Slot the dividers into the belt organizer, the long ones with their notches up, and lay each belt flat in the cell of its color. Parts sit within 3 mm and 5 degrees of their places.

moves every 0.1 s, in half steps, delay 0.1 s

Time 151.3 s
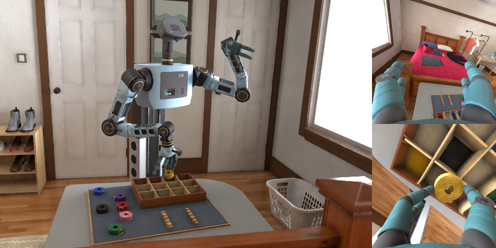C514 R488654649507599514445515418053t518494630i519564631m481592615r481472631e411606666 L565502663512513402403479485112t519566631i519434631m481434631r481566631e586564734

R598506561505474493500
R572512546503480496500
R542512527
hold
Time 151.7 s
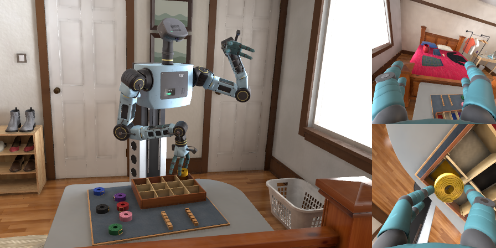C514 R502655658507598517456518412053t518494630i519564631m481592615r481472631e423610666 L565502663512513402403479485112t519566631i519434631m481434631r481566631e586564734

R504502503
hold
R500498500500500498500
hold
R498510500e495500493
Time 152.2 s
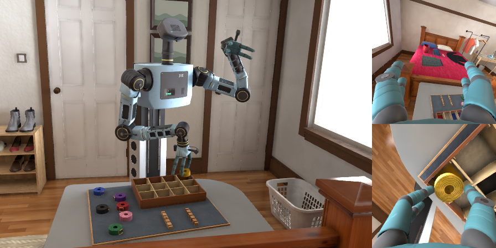C514 R503655658508598517457519412053t518494630i519564631m481592615r481472631e424610666 L565502663512513402403479486112t519566631i519434631m481434631r481566631e586564734

R496532498
R494548497502500498500
R496554498
R496546500
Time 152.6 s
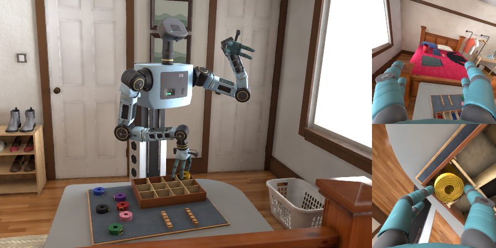C514 R502662658509598518457520412053t518494630i519564631m481592615r481472631e423610665 L565502663512513402403479486112t519566631i519434631m481434631r481566631e586564734

R498536500
R498524500
R498516500
R498510500
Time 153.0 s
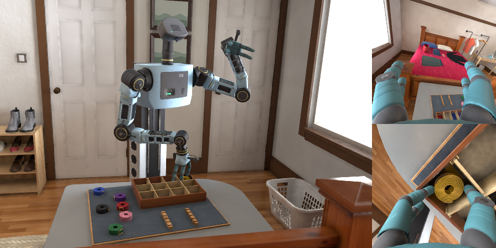C514 R502667658509598518457520412053t518494630i519564631m481592615r481472631e423610665 L565502663512513402403479486112t519566631i519434631m481434631r481566631e586564734

hold
hold
hold
Rt502498500i500503499
R498500500t503497500i500502500
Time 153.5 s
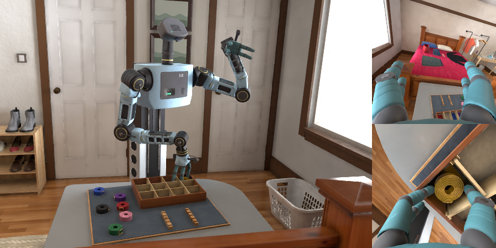C514 R502668658509598518457520412053t518494630i519564631m481592615r481472631e423610665 L565502663512513402403479486112t519566631i519434631m481434631r481566631e586564734

hold
R500500502500500500500t502498501i500500501
hold
Rt499499502
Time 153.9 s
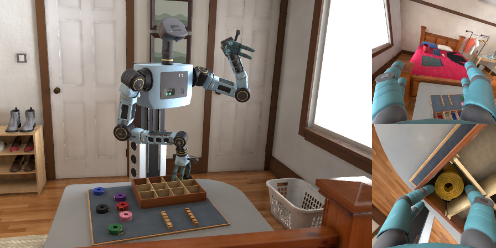C514 R502668658509598518457520412057t520493630i519566631m481592615r481472631e423610665 L564502663512513402403479486112t519566631i519434631m481434631r481566631e586564734

Rt497499502i500500499
R500500500t496499502
Rt496498501
Rt498498500
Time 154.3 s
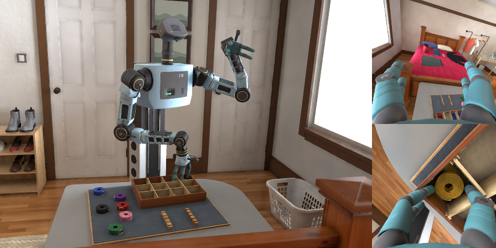C514 R502668658509598518457520412056t517493632i519566630m481592615r481472631e423610665 L565502663512513402403479486112t519566631i519434631m481434631r481566631e586564734

Rt500498498
Rt503498498
Rt504498498
Rt505499499
R500490500t505499501
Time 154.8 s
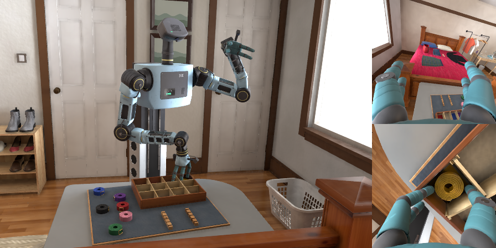C514 R502668658509598518457520412057t519493629i519566630m481592615r481472631e423610665 L565502663512513402403479486112t519566631i519434631m481434631r481566631e586564734

R500472500t503499503
R502448500t500502503
R500426500t495502503
R491422491500498500500t494502502
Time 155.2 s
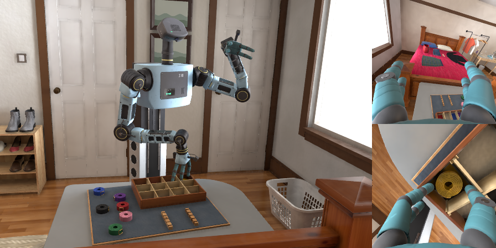C514 R502663658509598517457520412056t522493631i519566630m481592615r481472631e423610665 L565502663512513402403478486112t519566631i519434631m481434631r481566631e586564734

R478434470498494500500t496500499
R461456442496488500500t500499498i500500501e479500462
R443480412494482501500
R432494391494478501500
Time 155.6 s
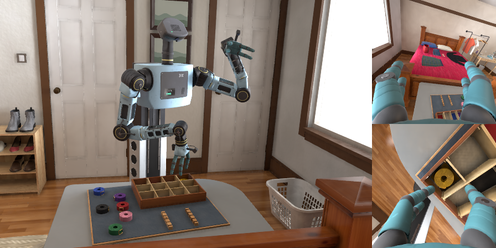C514 R500653654509598517459519411055t517494631i519566630m481592615r481472631e421610663 L565502664512512402403479486112t519566631i519434631m481434631r481566631e586564734

R425502382494476501500i500501500
R423502378494476501500
R423502380494476501500
R423502380492478501500
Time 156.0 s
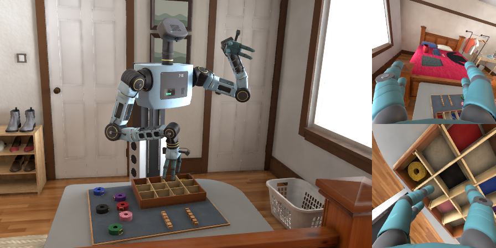C514 R486652633506599514473516405057t518493631i519567631m481592615r481472631e411607651 L565502663512513402403479486112t519566631i519434631m481434631r481566631e586564734

R423502380492478501500
R423504380492476501500
R423504380492476501500
R425502380492476501500
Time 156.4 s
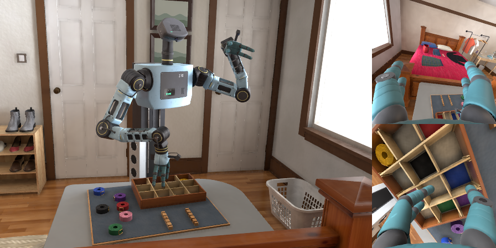C514 R475653615504599512485512402057t518493631i519567631m481592615r481472631e405603644 L565502663512513402403479486112t519566631i519434631m481434631r481566631e586564734

R423502380492478501500
R423502378492476501500
R423502380492476501500
R425502380492476501500
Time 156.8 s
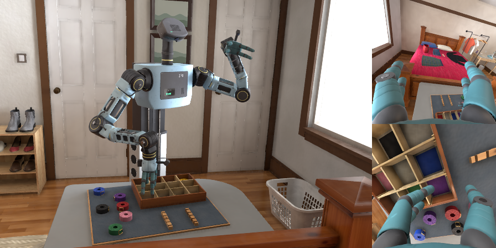C514 R461654592503600508500508400057t518493631i519567631m481592615r481472631e398596633 L565502663512513402403479486112t519566631i519434631m481434631r481566631e586564734

R425502380492478501500
R425502380492478501500
R423502382490478501500
R423502382490476499500
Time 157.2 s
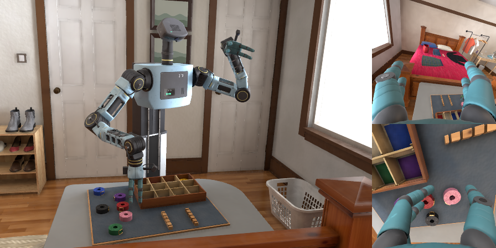C514 R448654571502600505514505401057t518493631i519567631m481592615r481472631e397591625 L564502663512513402403479486112t519566631i519434631m481434631r481566631e586564734

R423502380490476499500
R428512388492478501500
R435530399492480501500
R450548423494484503500
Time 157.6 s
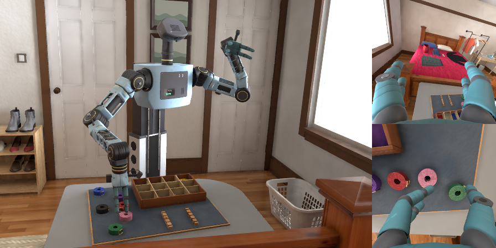C514 R437655554502600501526501403057t518493631i519567631m481592615r481472631e399587619 L564502663512513402403479486112t519566631i519434631m481434631r481566631e586564734

R468562451
R483556478496494502500
R495536495
hold
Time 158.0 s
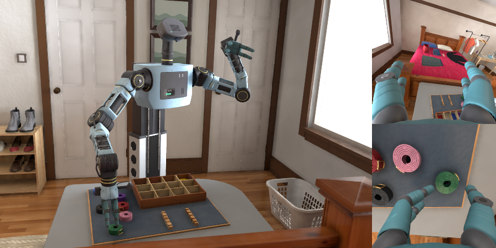C514 R430665543501600500533499405057t518493631i519567631m481592615r481472631e407588613 L564502663512513402403479485112t519566631i519434631m481434631r481566631e586564734

hold
hold
hold
hold
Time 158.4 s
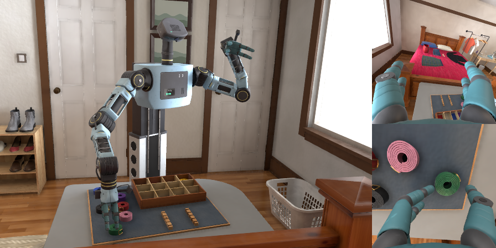C514 R430666543501600499533498406057t518493631i519567631m481592615r481472631e407588613 L564502663512513402403479485112t519566631i519434631m481434631r481566631e586564734

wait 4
R500510502
R500522502
R498530504
R500528504498502500500
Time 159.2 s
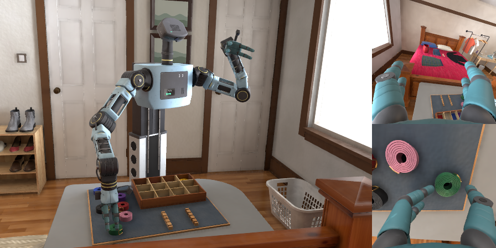C514 R430668543501600499533499406057t518493631i519567631m481592615r481472631e408588613 L564502663512513402403479485112t519566631i519434631m481434631r481566631e586564734

R498518502
R498508502
hold
hold
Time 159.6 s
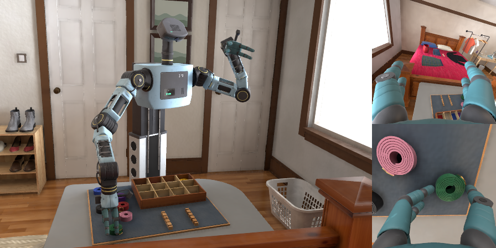C514 R430672543501600498532498405057t518493631i519567631m481592615r481472631e409589613 L564502663512513402403479485112t519566631i519434631m481434631r481566631e586564734

hold
Rt500501499i500497500
R500498502
Ri500497500
Rt500501500i500496501
Rt500502500i500494502
Rt500503500i500493502
Rt500504499i500492502
hold
Rt500505497i500492503
hold
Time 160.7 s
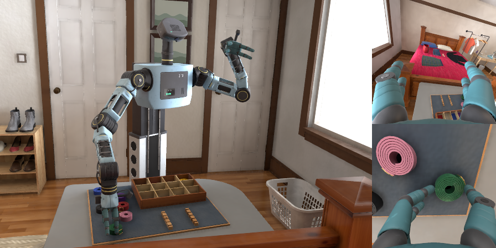C514 R430672543501600498532498405053t518494631i519563631m481592615r481472631e409590613 L564502663512513402403479485112t519566631i519434631m481434631r481566631e586564734

hold
hold
R500466502
R501434506500498500500
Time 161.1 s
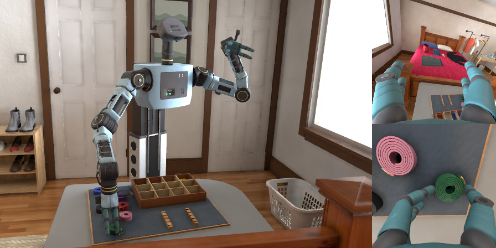C514 R430671543501600498532498405053t518495630i519564631m481592615r481472631e409589613 L564502663512513402403479485112t519566631i519434631m481434631r481566631e586564734

R505404524502492502500
R512400551504484503500
R520422586507472505500
R530454615511464507500
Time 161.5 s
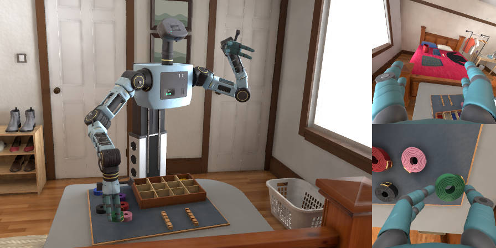C514 R431656549499600499539499408053t518495630i519564631m481592615r481472631e398585617 L564502663512513402403479486112t519566631i519434631m481434631r481566631e586564734

R534480635513458508500
R537492643513456508500
R537496643513454508500e461484531
R537498643513454508500
